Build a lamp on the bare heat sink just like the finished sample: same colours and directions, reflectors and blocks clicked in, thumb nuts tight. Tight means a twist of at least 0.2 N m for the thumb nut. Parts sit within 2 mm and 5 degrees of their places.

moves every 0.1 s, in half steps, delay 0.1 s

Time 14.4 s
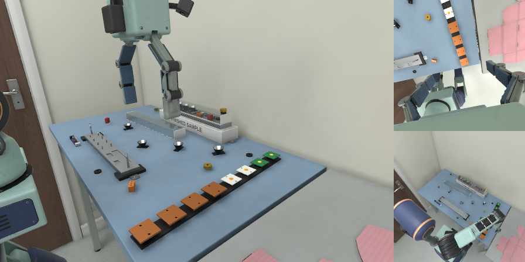C521 R478530352500600500563500423138e396438326

hold
R500494500
R500482500e500482500
R500466500e500464500
R500454500e500456500
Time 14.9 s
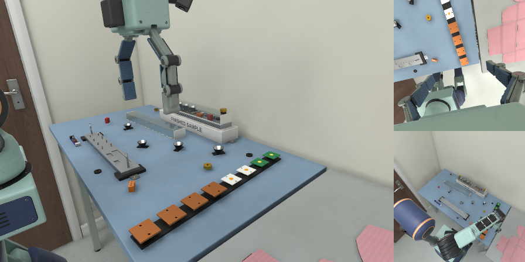C521 R478527352500600500563500423138e396437326

R500448500e498458499
R500452500e498458499
R500460500e500458500
R500470500e502458504
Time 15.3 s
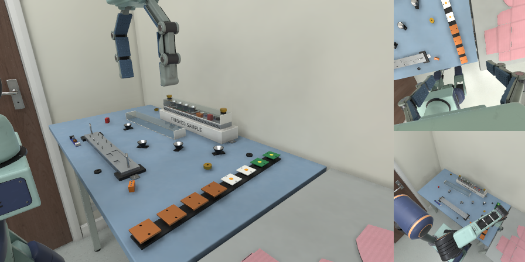C521 R478516352500600500563500423138e396427325

R500484500e502470504
hold
hold
hold
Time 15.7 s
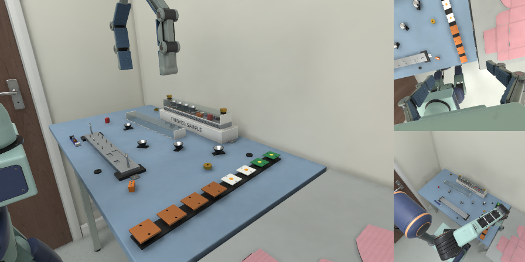C521 R478513352500600500563500423138e396421326

hold
R513500502500500500460
R525504502500500500460
R520524506500500500460
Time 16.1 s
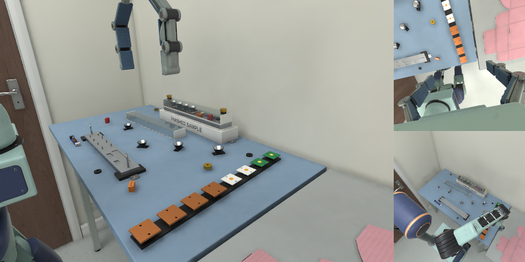C521 R479513352500600500563500423136e397421327

R506548509500498500460
R504570512500498500460
R509580515500498500460
R515584517501498498468e539508662
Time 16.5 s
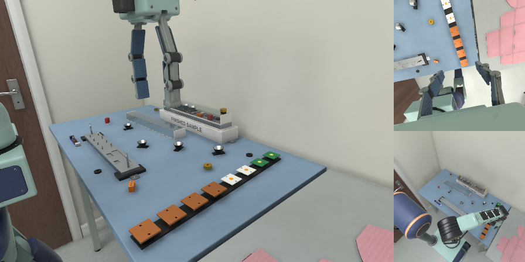C521 R482525355499600501564501423085e402419340

R523584515499498497500e556524633
R527592510e571532597
R531600515501498498500
R530604517
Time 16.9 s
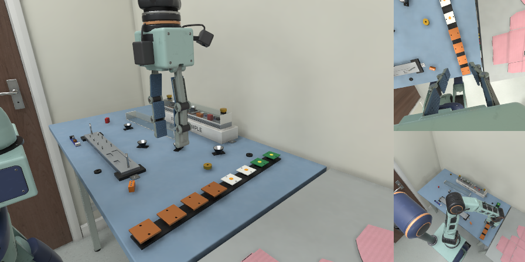C521 R487545358499600500565501424060e415424371

R531608518499498497500
R530602520499496497500
R524588518
R520570513502498497500
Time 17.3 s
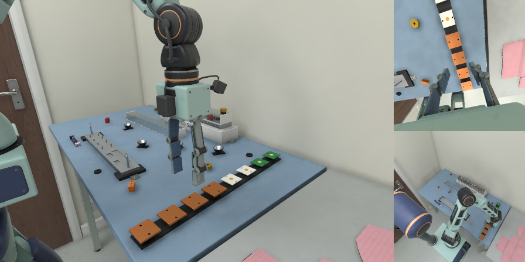C521 R493569361499600499567500425060e434435383

R513544509
R506526506
R502510504
hold
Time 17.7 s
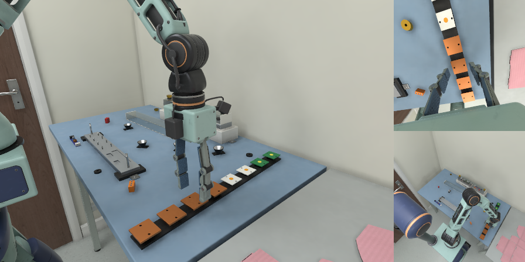C521 R495578363500600500567500426060e442441384

R500500500
hold
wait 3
R500514500e508510510
R499526502e517516511
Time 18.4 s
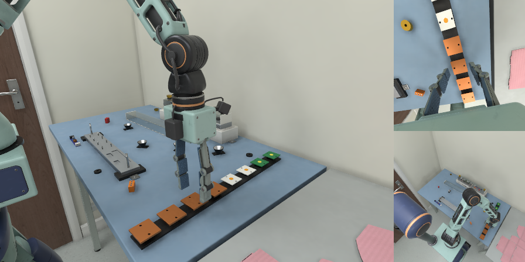C521 R495579363500600501567500426060e443441385

R501528503
R500522500
R500512500
R500504500
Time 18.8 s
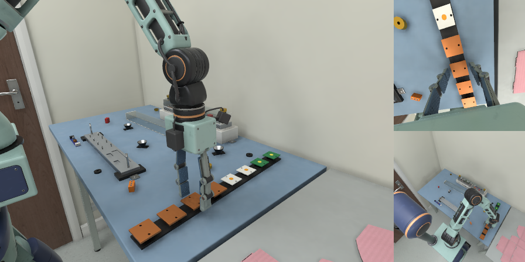C521 R495584363500600500567500426060e446444386

R500500500
R500500500500500500474
hold
hold
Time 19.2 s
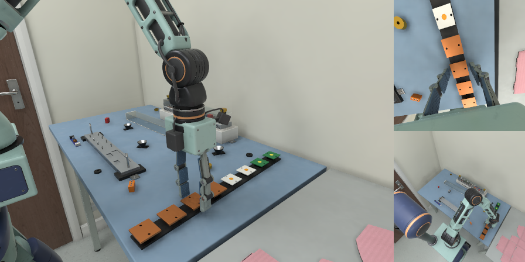C521 R495584363500600500567500426056e446444385

hold
hold
hold
hold
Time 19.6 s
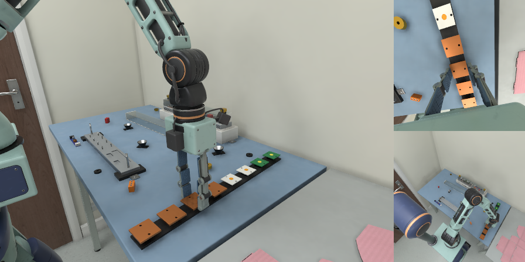C521 R495584363500600500567500426045e446444385

hold
R500486500
R500468500
R497450501
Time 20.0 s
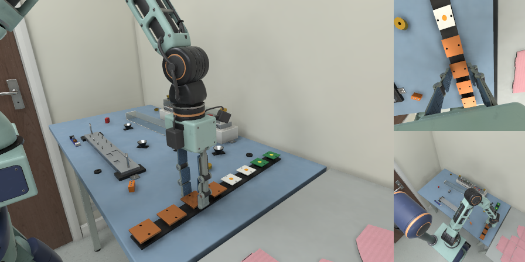C521 R496582363501600501567500426045e446443385

R495438504500498500500
R485438516499494502500
R470450531499488502500
R454466549500482500500
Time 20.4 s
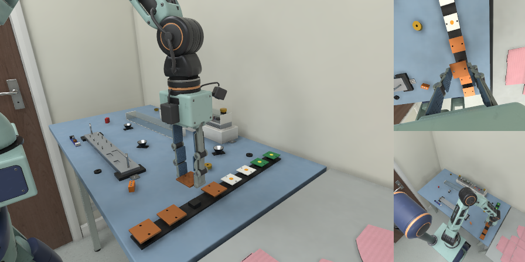C521 R493570365500600500570500428045e436436384

R441478564500476500500e434474502
R433488573499472502500
R430498578499470502500
R428504580502470501500
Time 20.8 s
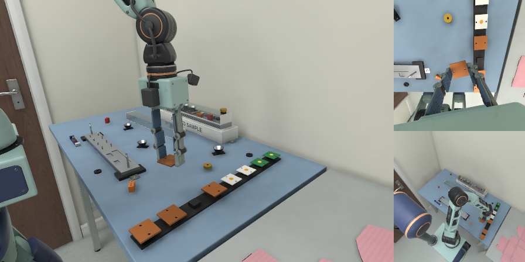C521 R480565380501600500582499442045e422430384

R428506580502470501500
R428506577502470501500e458492506
R427504579501470503500e458496509
R427504582502470501500e462498506
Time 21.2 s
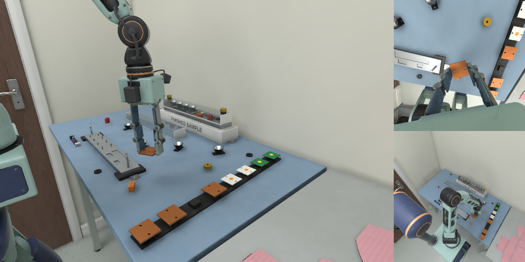C521 R462567400500600500594500466045e409427385

R430504578502470501500
R428504577502470501500
R427504579500470500500
R428506580500470500500
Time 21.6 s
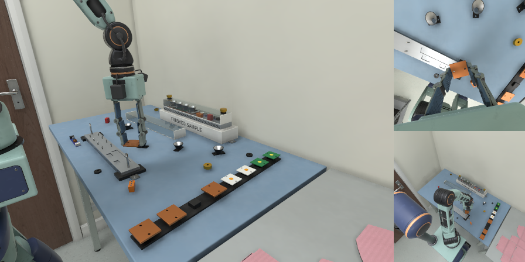C521 R447568415500600500599500485045e403427386

R428506580502470501500
R430504578501470503500e469512522
R427504579501470503500e466514526
R428504580502472501500e469514525
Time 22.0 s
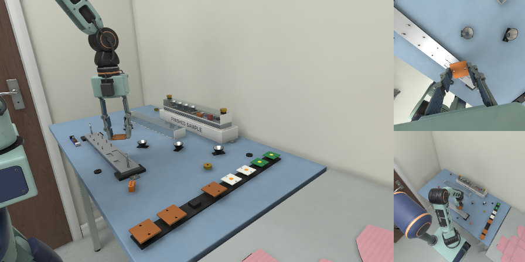C521 R431569432500600499600500508045e395429391

R428504580502472501500e470516528
R428504580502470501500e471518529
R428504580502470501500e471522529
R428504580502470501500
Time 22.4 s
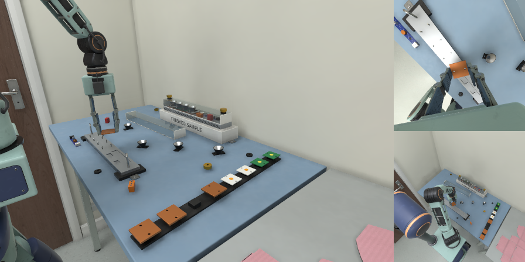C521 R415570450500600499595501531045e388433398

R428504580502470501500
R428504580503470499500
R431506577503472499500
R442518563502478501500
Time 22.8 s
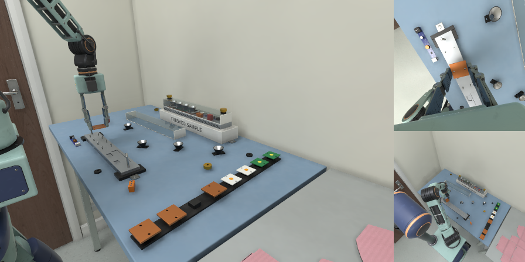C521 R399571468500600500586500552045e382439405

R460530546502482501500e482534534
R479534525
R492530509502496501500
R499516502
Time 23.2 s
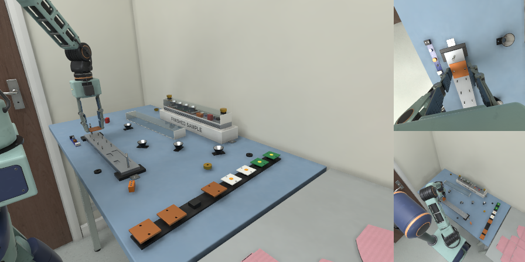C521 R391579476499600500579501561045e378448413

R502506501
hold
hold
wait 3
R496504495
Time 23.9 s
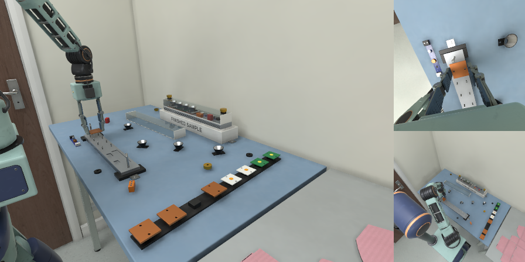C521 R391579476499600500579501561045e378448413

R494508491
R494510494
R497510498
R500508500
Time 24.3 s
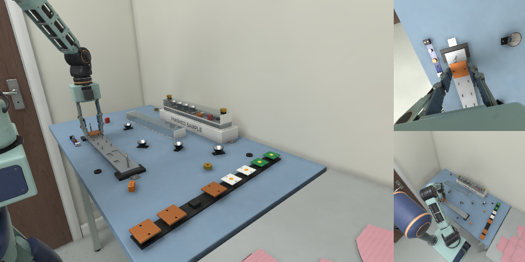C521 R390581475499600500579501561045e378448413

hold
hold
R500504500
R500508500
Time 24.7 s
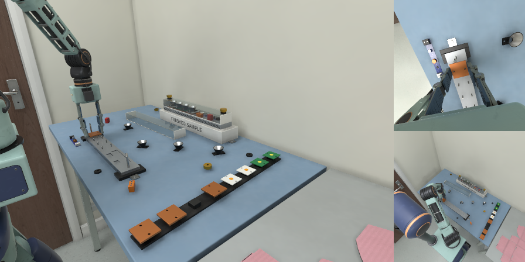C521 R390582475499600500579501561045e378449414

R500508500
R500506500500500500511
hold
hold
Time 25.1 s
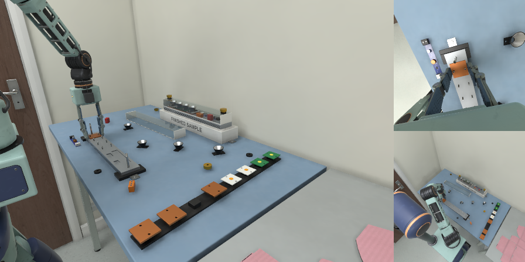C521 R390584475499600500579501561051e378450415

hold
R501498498
R501486498
R503472495500502500504
R516458479500508500500
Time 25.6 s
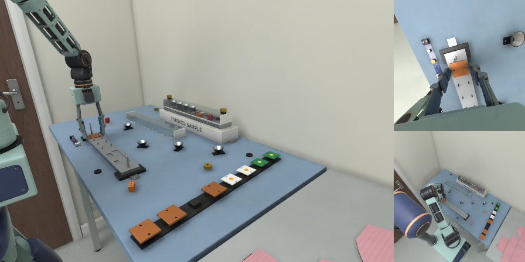C521 R391582475499600500580501560056e378448413

R531450456500514500500
R552458431500524500500
R565474411500530500500e521456449
R572488401497534501500e524462453
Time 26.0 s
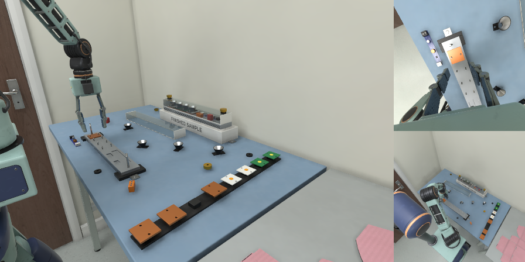C521 R397573466499600501586500551060e381440405

R573492400497534501500e530466455
R574492402498534499500e531468456
R574492402498534499500e530472458
R576492399497534501500e532474459
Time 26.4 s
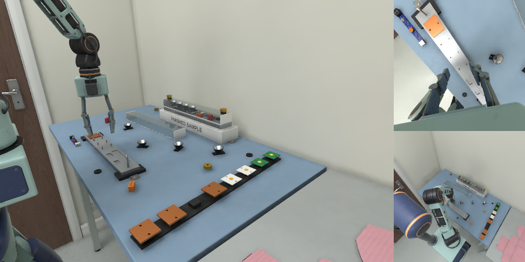C521 R414570444499600501596500528060e388431394

R575492401497534501500e531478460
R576492399498536499500
R575494401498536499500
R575494401498534499500
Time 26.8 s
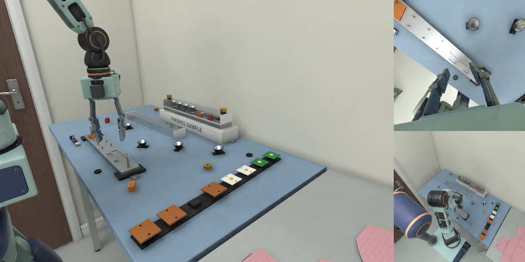C521 R430568422499600501600501501060e395426384

R577492400498534499500
R577492400498534499500
R574492402497534498500e525498488
R574492402497534498500e525500495
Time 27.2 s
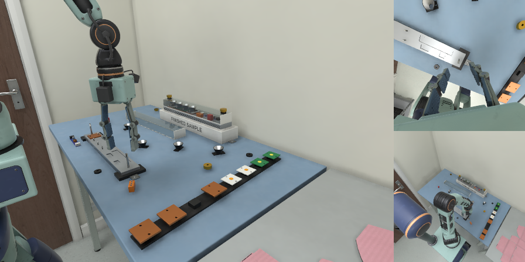C521 R447566400499600502597501475060e403423376

R577492400497536498500e533504498
R579492401498536499500e540508500
R579492401498534499500
R575492403497532498500
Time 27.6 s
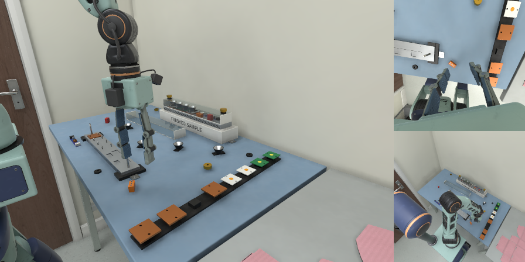C521 R463564378500600502587501450060e411423374

R573494407496532499500
R563510419497528501500
R552532436498522499500
R535556458499516497500
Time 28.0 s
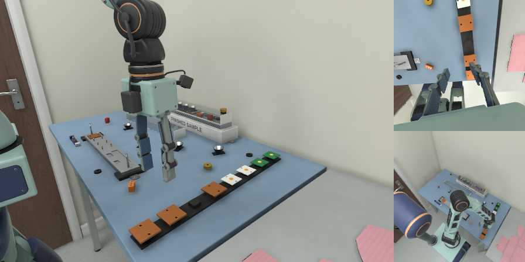C521 R478564358499600501573501431060e424427375

R520568477499508497500e569540514
R508556491e549532513
R501536498498500499500e528518504
R500518500
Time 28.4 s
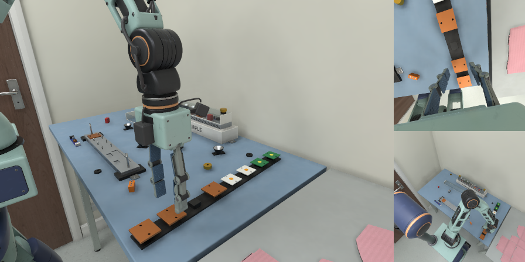C521 R484577352500600501567501426060e439435378

R500508500
hold
hold
hold
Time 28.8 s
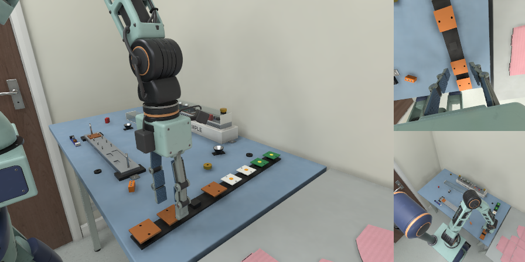C521 R484579352500600500567500426060e441437378

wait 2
R500512500
R500522500
R500524500
R502518501
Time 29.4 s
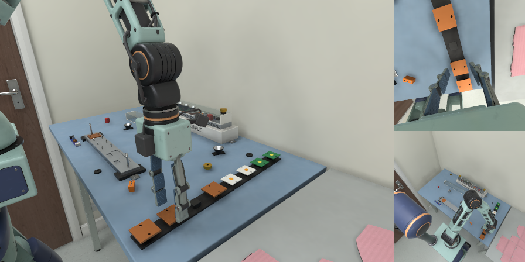C521 R483582352500600500567500426060e443438378

R500510500
hold
hold
R500500500500500500474
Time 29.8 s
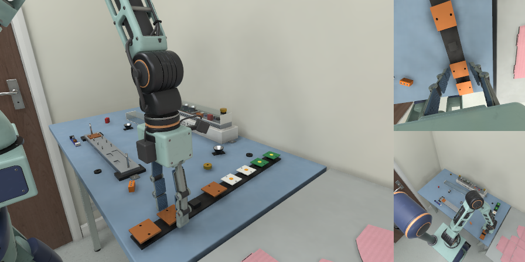C521 R484584352500600500567500426060e445439377

hold
hold
hold
hold
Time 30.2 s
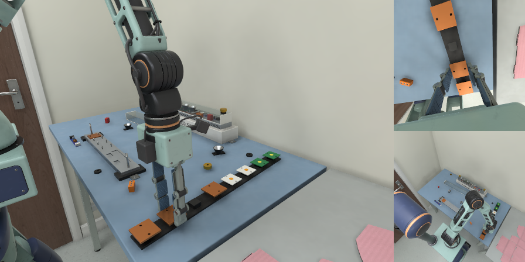C521 R484584352500600500567500426045e445439377

hold
hold
hold
R500486500
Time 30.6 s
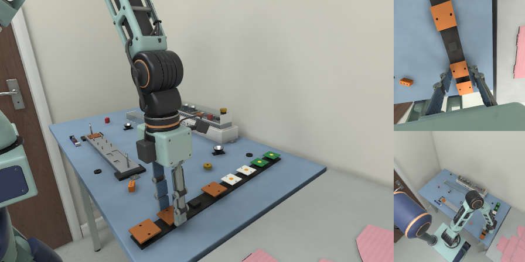C521 R484584352500600500567500426045e445439377

R499468502
R495450508500498500500
R487442516500496500500
R475448531500488500500
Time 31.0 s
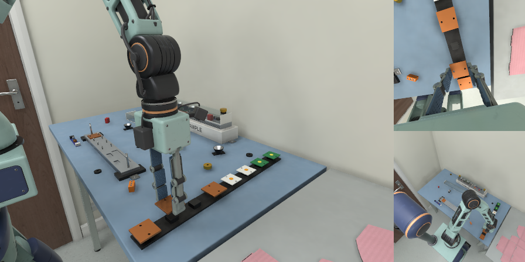C521 R483576353500600500568500427045e439435377

R464462548499482502500
R452474566499476502500e431476507
R441482579500470500500e430476504
R436492583500468500500e439480498
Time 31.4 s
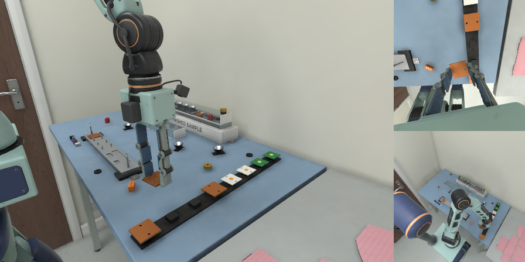C521 R474568365501600500578499438045e424428377

R436496587502466501500e446484495
R435498589501466503500e451488494
R434498586501468503500e457492496
R437498585502468501500e462494499
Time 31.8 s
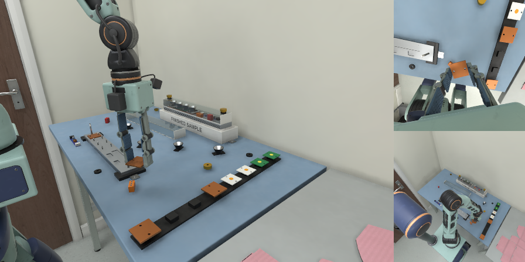C521 R459567384500600499591499460045e411425377

R436498587502466501500e465496503
R434498586502466501500e467498507
R433498588502468501500
R435496589502468501500
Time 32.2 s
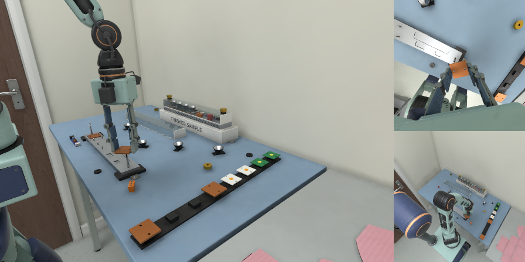C521 R445567403501600499599499484045e402424379

R437496588502466501500
R437498585502468501500
R435498589502468501500
R436498587501468503500
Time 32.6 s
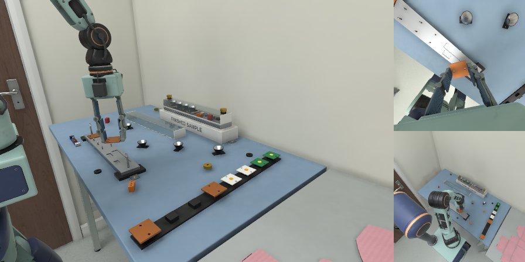C521 R430567422501600499600499509045e396425383

R439496586501466503500e472516532
R436496587502466501500e469518532
R435498589502468501500e471520533
R436498587502468501500
